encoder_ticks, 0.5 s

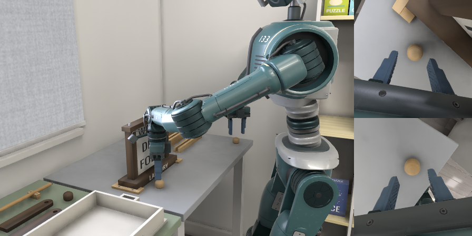R joints 55 106 -109 126 -119 42 -79, 166 -445 59, 0 0 -100, -94 -33 0, 51. L joints 64 16 -89 80 66 -81 71, 457 39 57, -1 1 -100, 9 -100 -1, 52. Torso joints 485. Base. Camera 257 1141 560, 12 -96 -26, -99 -12 -2
2673,3259,803,3480,693,2530,1150,51,2771,2235,1040,2962,2799,1131,2857,52,485,0,0,2048

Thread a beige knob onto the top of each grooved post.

2652,3176,758,3403,643,2466,1207,51,2733,2207,1027,2896,2769,1177,2836,52,485,0,0,2048
